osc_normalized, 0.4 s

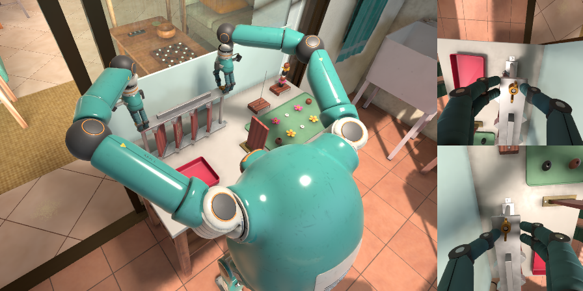R 563 -142 1065, -1 1 -100, -100 -7 1, 32, tips 0 -25 146, 12 24 147, -12 24 147. L 534 251 1066, 0 0 -100, 100 8 0, 32, tips 0 25 146, 12 -24 146, -12 -24 146. Base. Camera -167 390 1746, 52 -38 -77, -54 -84 5

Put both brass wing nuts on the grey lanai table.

[0.033, -0.032, -0.058, -0.002, 0.009, 0.000, 0.66, 0.000, 0.036, -0.009, 0.000, -0.027, -0.006, 0.000, -0.027, -0.006, 0.033, -0.033, -0.060, -0.002, 0.009, 0.000, 0.66, 0.000, -0.038, -0.007, 0.000, 0.026, -0.003, 0.000, 0.026, -0.003, 0.000, 0.000, 0.000]
